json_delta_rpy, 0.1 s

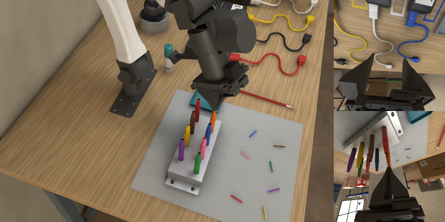R 308 -389 135, 46 -16 -87, 33 94 0, 3. L 396 297 110, 2 5 -100, 6 100 6, 75. Camera 368 -848 695, -22 57 -79, 94 35 0

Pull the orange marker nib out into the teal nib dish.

{"right": {"position": {"x": 0.0, "y": 0.0, "z": 2.6}, "grip": 0.00}}
